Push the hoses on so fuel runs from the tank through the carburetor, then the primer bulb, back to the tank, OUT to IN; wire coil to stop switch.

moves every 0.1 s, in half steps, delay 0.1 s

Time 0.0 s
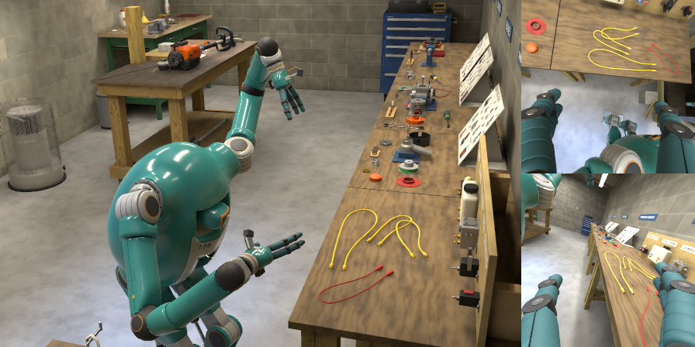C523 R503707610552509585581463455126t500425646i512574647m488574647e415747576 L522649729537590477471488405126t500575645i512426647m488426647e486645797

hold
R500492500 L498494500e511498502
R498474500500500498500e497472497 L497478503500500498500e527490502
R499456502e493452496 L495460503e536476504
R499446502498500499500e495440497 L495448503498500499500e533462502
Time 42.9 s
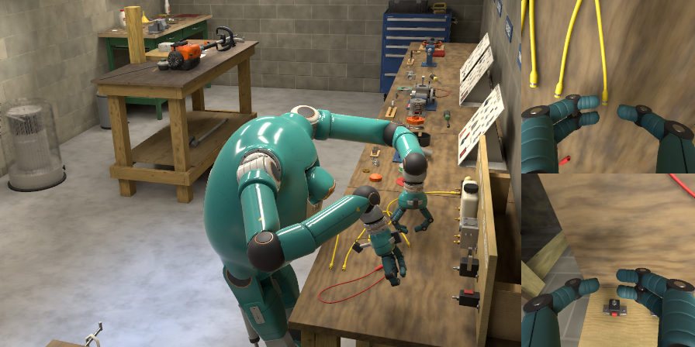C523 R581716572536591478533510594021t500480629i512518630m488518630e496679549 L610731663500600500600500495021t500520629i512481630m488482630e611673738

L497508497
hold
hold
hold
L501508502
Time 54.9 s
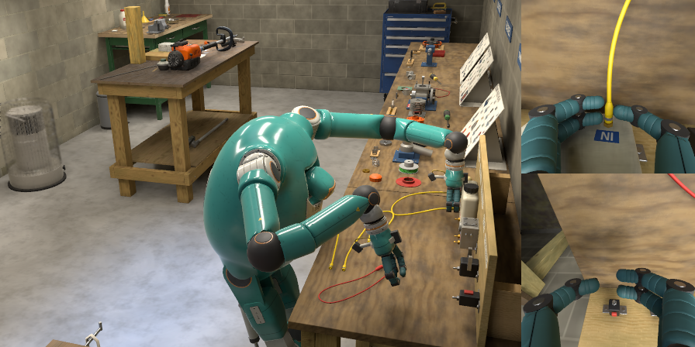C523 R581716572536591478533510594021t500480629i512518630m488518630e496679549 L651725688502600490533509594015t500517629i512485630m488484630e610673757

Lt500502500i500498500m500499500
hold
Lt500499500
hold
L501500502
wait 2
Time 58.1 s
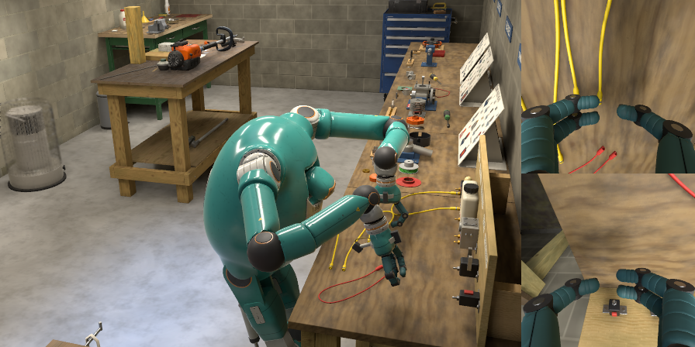C523 R581716572536591478533510594021t500480629i512518630m488518630e496679549 L591729667504600495594495467021t500520630i512481630m488482630e612671744

L486526490506510504500
L492514496500504500500
L497504499
hold
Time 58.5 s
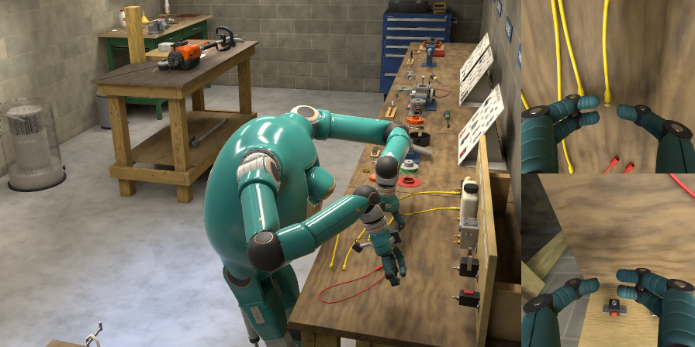C523 R581716572536591478533510594021t500480629i512518630m488518630e496679549 L589733666500600500591500460021t500520630i512481630m488482630e611673737

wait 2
L501510502500496500500
L501520504500492500500
L504526505500492500500
L503526503500492500500
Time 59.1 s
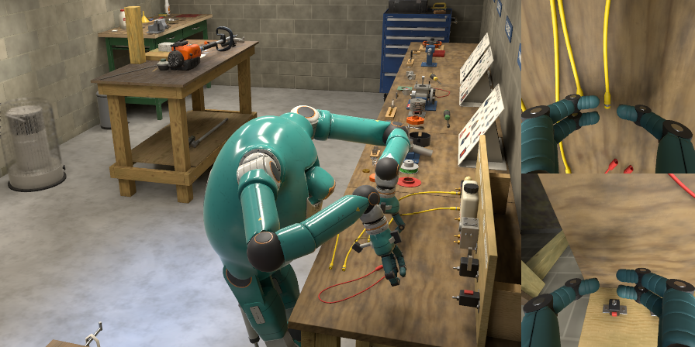C523 R581716572536591478533510594021t500480629i512518630m488518630e496679549 L589735666500600500593500463021t500520630i512481630m488482630e611675738

L503524503
L501520502
L504514499
L505512496
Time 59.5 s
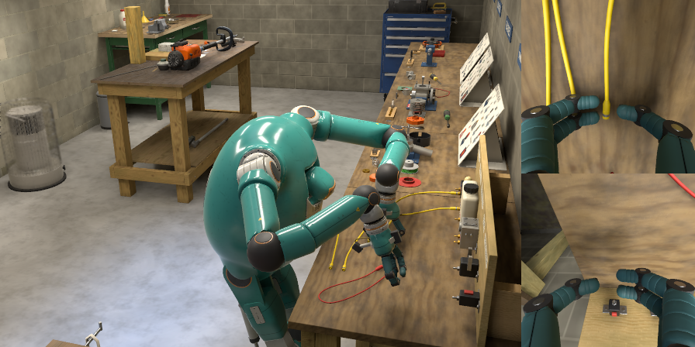C523 R581716572536591478533510594021t500480629i512518630m488518630e496679549 L589740667500600500594500466021t500520630i512481630m488482630e611678738

L504512499
L502512499
L500508500
hold
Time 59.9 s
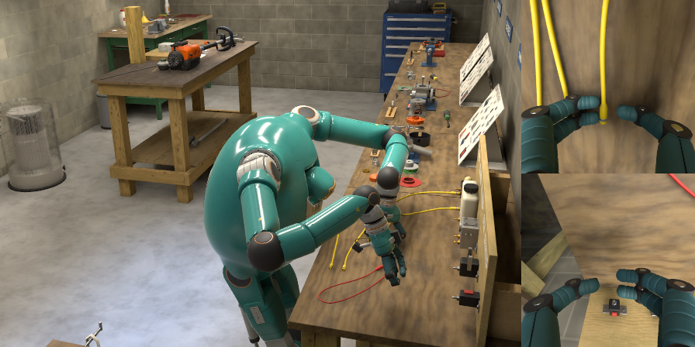C523 R581716572536591478533510594021t500480629i512518630m488518630e496678549 L590742666500600500594500466020t500519629i512481630m488482630e610679738

hold
Li500500501m500499501
hold
Lt500501501
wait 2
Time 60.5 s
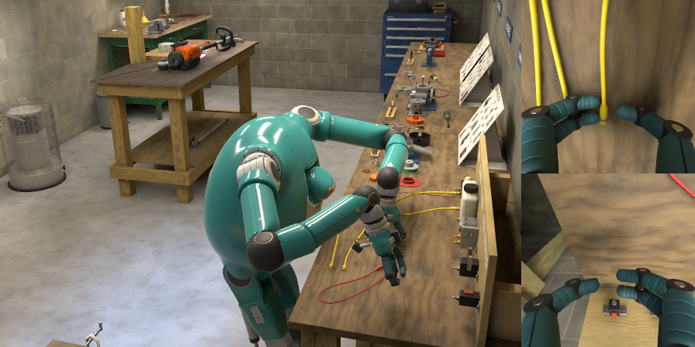C523 R581716572536591478533510594021t500480629i512518630m488518630e496679549 L590742666500600500594500466020t500519629i512482630m488482630e610679738

Lt500496501i500504501m500504501
hold
Li500505500m500504500
Lt500497500i500505500m500505500
Lt500497500i500505500
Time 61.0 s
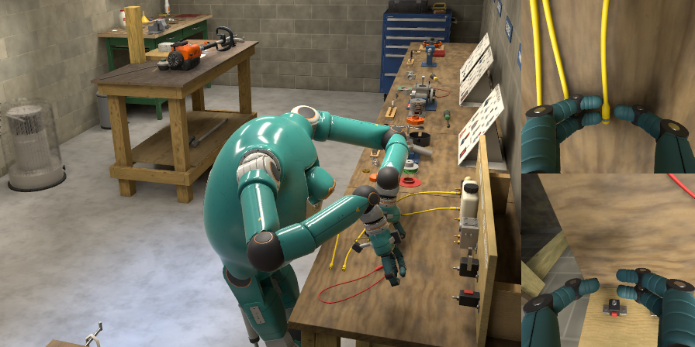C523 R581716572536591478533510594021t500480629i512518630m488518630e496679549 L590742666500600500594500466013t500516629i512485630m488485630e610679738

Li500504501m500504501
Lt500497501i500504501m500504501
L501504502t500502501i500504501m500504501
Li500505500m500499500
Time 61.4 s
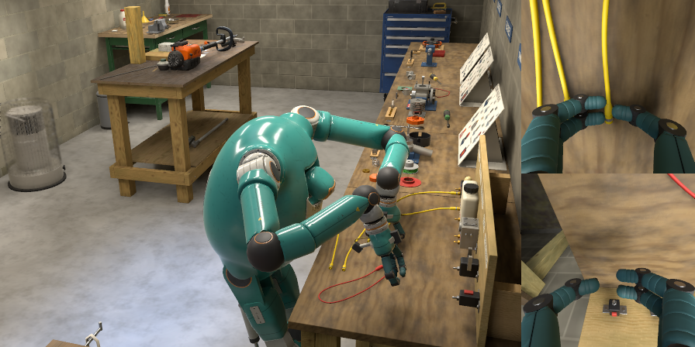C523 R581716572536591478533510594021t500480629i512518630m488518630e496679549 L590742666500600500594500466006t500513629i512490630m488490630e610679738

Li500505500
Li500505500
Lt500497499i500501499m500503499
Lt500491496i500505497m500507497
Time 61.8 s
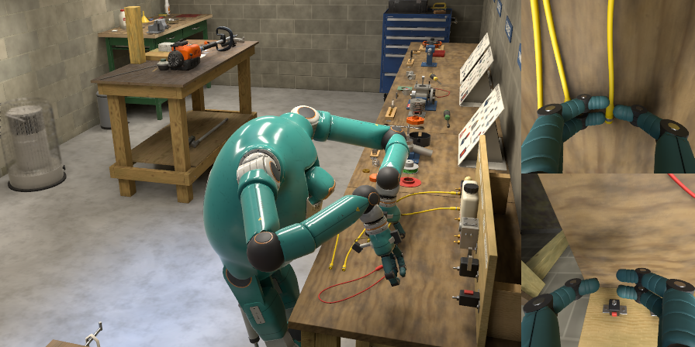C523 R581716572536591478533510594021t500480629i512518630m488518630e496679549 L590742666500600500594500466006t500515629i512494631m488489630e610679738

Lt500487492i500509494m500511494
Lt500487492i500510494m500511494
L500504500
Lt500488493
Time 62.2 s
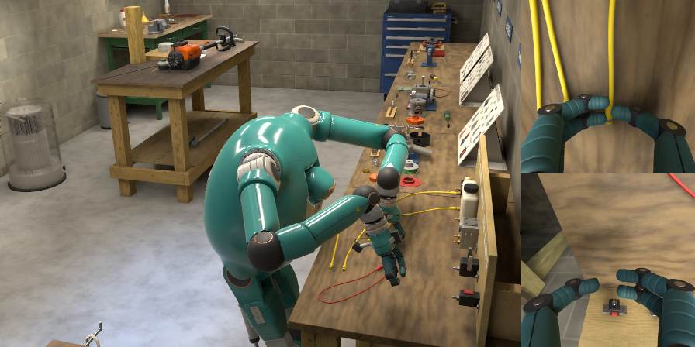C523 R581716572536591478533510594021t500480629i512518630m488518630e496679549 L590743666500600500594500466002t500512628i512494630m488492629e610679738

hold
hold
hold
hold
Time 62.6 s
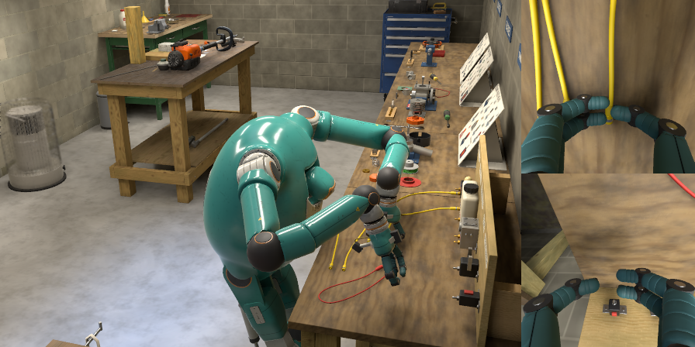C523 R581716572536591478533510594021t500480629i512518630m488518630e496678549 L590743666500600500594500466002t500512628i512494630m488492629e610679738

hold
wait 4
L500494500
L500486500
L500476500
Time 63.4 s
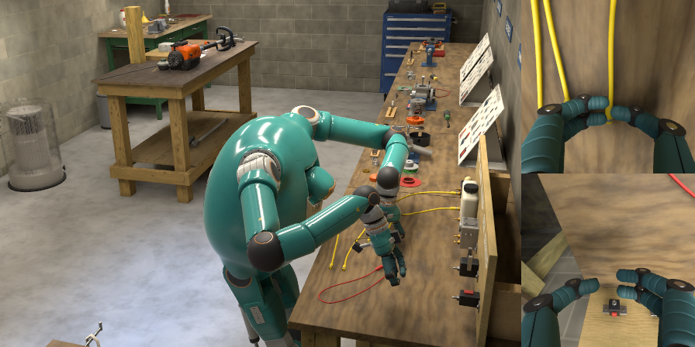C523 R581716572536591478533510594021t500480629i512518630m488518630e496679549 L590742666500600500594500466002t500512628i512493630m488492629e610679738

L500472500497498499500
L501466502492490494500
L503462503486480490500
L513458506479466486500
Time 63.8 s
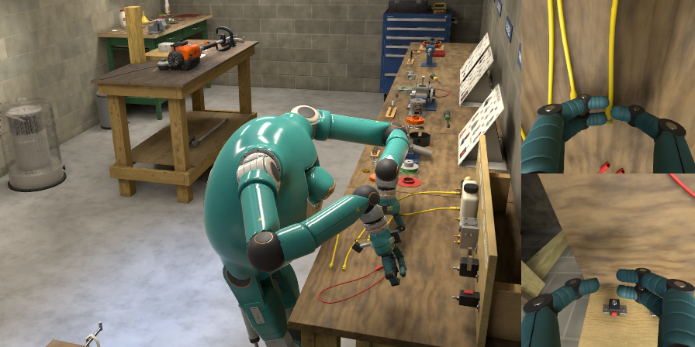C523 R581716572536591478533510594021t500480629i512518630m488518630e496678549 L590735666503600496596496471002t500512628i512493630m488492629e611676740

L523458512472452486500
L535464516471446488500
L547474521474444490500
L553480521477444493500
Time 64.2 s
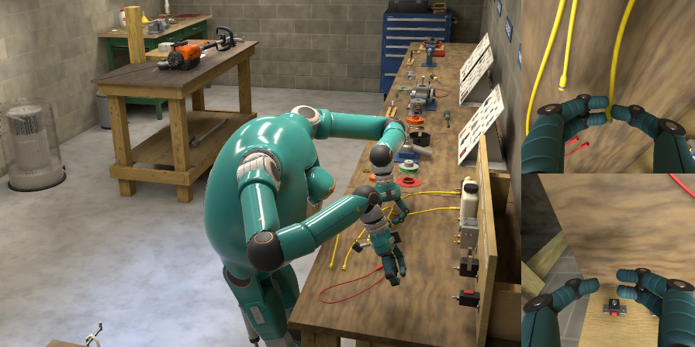C523 R581716572536591478533510594021t500480629i512518630m488518630e496678549 L597726669517596480598484509002t500512628i512493630m488492629e611673750

L557482521480442498500
L561484520485440507500
L562488518490440514500
L563490513493442523500
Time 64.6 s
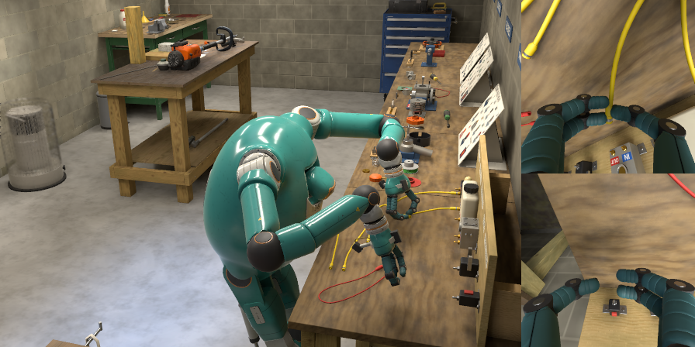C523 R581716572536591478533510594021t500480629i512518630m488518630e496679549 L610722673526594477584490553002t500512628i512493630m488492629e609674759

L563492507495446529500
L561496501497450535500
L558502498498452539500
L554504497498456540500
